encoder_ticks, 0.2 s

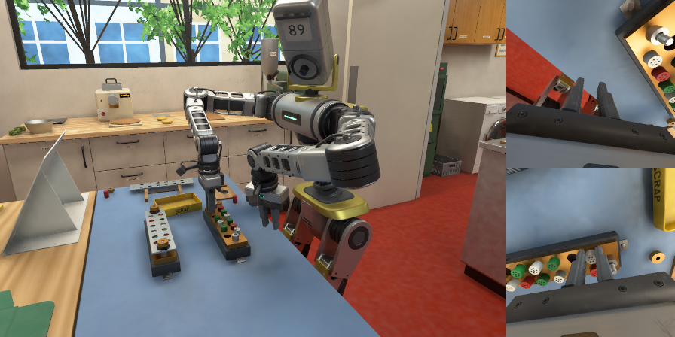R joints 98 22 -112 109 -89 70 88, 369 -48 60, 0 0 -100, -3 -100 0, 17. L joints 91 54 -106 137 -90 75 -66, 254 150 74, -18 -11 -98, 54 -84 -1, 24. Torso joints 435. Base. Camera 629 908 513, -37 -87 -31, -92 40 -1
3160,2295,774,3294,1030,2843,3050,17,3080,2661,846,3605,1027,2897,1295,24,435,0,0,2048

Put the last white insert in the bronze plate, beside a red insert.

3159,2296,776,3290,1037,2844,3044,27,3080,2661,846,3606,1027,2897,1296,30,435,0,0,2048
